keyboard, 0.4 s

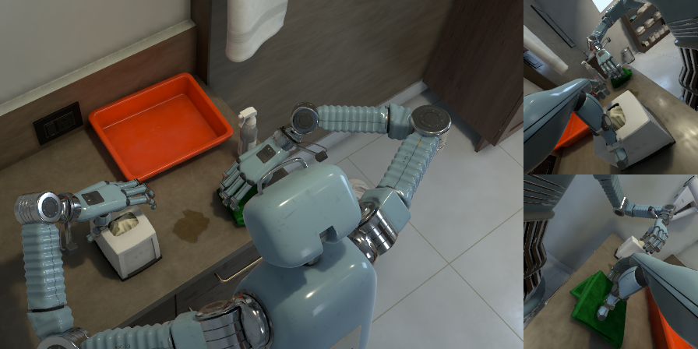R 99 1461 901, 0 100 0, -80 0 -61, 80, tips 16 41 127, 25 137 127, 6 138 127, -11 139 122, -27 142 106. L -201 1383 766, -1 100 -1, -79 -1 -61, 108, tips 16 -10 119, 25 -170 118, 7 -170 118, -11 -171 113, -28 -166 93. Camera 2315, 7 83 55, 100 -9 0

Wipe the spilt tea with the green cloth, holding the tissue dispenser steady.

R> f27 x1 L> d2 f13 w1
